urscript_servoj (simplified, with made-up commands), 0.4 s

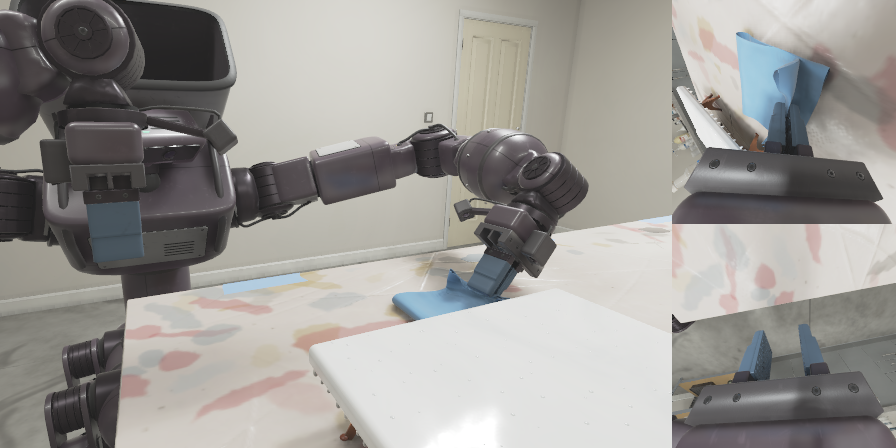R joints 149 56 -68 104 -78 103 -10, 694 -26 1038, 13 0 -99, 99 5 13, 36. L joints -19 113 64 88 143 -75 10, 722 406 932, 3 -64 -77, -2 77 -64, 3. Torso joints 22. Camera 1105 4 1147, -88 41 -24, 42 91 1
right: servoj([2.5955, 0.9758, -1.1890, 1.8221, -1.3620, 1.8014, -0.1680])
right: rq_move(158)
left: servoj([-0.3403, 1.9711, 1.1254, 1.5440, 2.4963, -1.3058, 0.1812])
left: rq_move(246)
set_torso([0.022])

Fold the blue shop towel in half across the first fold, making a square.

left: servoj([-0.3417, 1.9654, 1.1208, 1.5358, 2.4977, -1.3127, 0.1684])
left: rq_move(183)
